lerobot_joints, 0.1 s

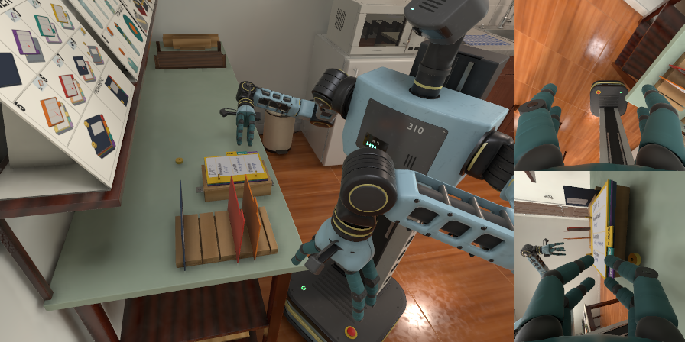R joints -45 20 69 113 -57 97 -82, 241 -420 891, 62 72 -31, -15 -28 -95, 13, tips 19 -14 131, 19 15 131, -19 15 131, -19 -15 131. L joints 99 30 -82 87 -83 103 -32, 500 114 982, 0 0 -100, 0 -100 0, 112, tips 19 66 131, 19 -66 131, -19 -66 131, -19 66 131. Torso joints 603. Base. Camera 816 231 1449, -55 -56 -62, -74 67 6
{"right_j1.pos": -44.7, "right_j2.pos": 19.9, "right_j3.pos": 68.7, "right_j4.pos": 112.8, "right_j5.pos": -57.1, "right_j6.pos": 97.4, "right_j7.pos": -82.3, "right_grip.pos": 11, "right_thumb_x.pos": 18.6, "right_thumb_y.pos": -14.4, "right_thumb_z.pos": 130.7, "right_index_x.pos": 18.6, "right_index_y.pos": 14.5, "right_index_z.pos": 131.2, "right_middle_x.pos": -18.6, "right_middle_y.pos": 14.8, "right_middle_z.pos": 131.2, "right_ring_x.pos": -18.6, "right_ring_y.pos": -14.5, "right_ring_z.pos": 131.0, "left_j1.pos": 98.5, "left_j2.pos": 30.2, "left_j3.pos": -81.8, "left_j4.pos": 86.6, "left_j5.pos": -83.2, "left_j6.pos": 102.9, "left_j7.pos": -32.3, "left_grip.pos": 100, "left_thumb_x.pos": 18.6, "left_thumb_y.pos": 66.1, "left_thumb_z.pos": 131.0, "left_index_x.pos": 18.6, "left_index_y.pos": -66.1, "left_index_z.pos": 131.0, "left_middle_x.pos": -18.6, "left_middle_y.pos": -66.1, "left_middle_z.pos": 131.0, "left_ring_x.pos": -18.6, "left_ring_y.pos": 66.1, "left_ring_z.pos": 131.0, "t1.pos": 602.6, "forward.pos": 0.0, "left.pos": 0.0, "turn_left.pos": 0.0}

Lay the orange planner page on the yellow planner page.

{"right_j1.pos": -45.6, "right_j2.pos": 23.8, "right_j3.pos": 74.1, "right_j4.pos": 111.3, "right_j5.pos": -53.5, "right_j6.pos": 100.3, "right_j7.pos": -80.0, "right_grip.pos": 12, "right_thumb_x.pos": 18.6, "right_thumb_y.pos": -14.9, "right_thumb_z.pos": 130.8, "right_index_x.pos": 18.6, "right_index_y.pos": 14.3, "right_index_z.pos": 131.2, "right_middle_x.pos": -18.6, "right_middle_y.pos": 15.2, "right_middle_z.pos": 131.1, "right_ring_x.pos": -18.6, "right_ring_y.pos": -14.7, "right_ring_z.pos": 131.0, "left_j1.pos": 98.5, "left_j2.pos": 30.2, "left_j3.pos": -81.8, "left_j4.pos": 86.6, "left_j5.pos": -83.2, "left_j6.pos": 102.9, "left_j7.pos": -32.3, "left_grip.pos": 100, "left_thumb_x.pos": 18.6, "left_thumb_y.pos": 66.1, "left_thumb_z.pos": 131.0, "left_index_x.pos": 18.6, "left_index_y.pos": -66.1, "left_index_z.pos": 131.0, "left_middle_x.pos": -18.6, "left_middle_y.pos": -66.1, "left_middle_z.pos": 131.0, "left_ring_x.pos": -18.6, "left_ring_y.pos": 66.2, "left_ring_z.pos": 131.0, "t1.pos": 602.6, "forward.pos": 0.1, "left.pos": 0.0, "turn_left.pos": 0.0}
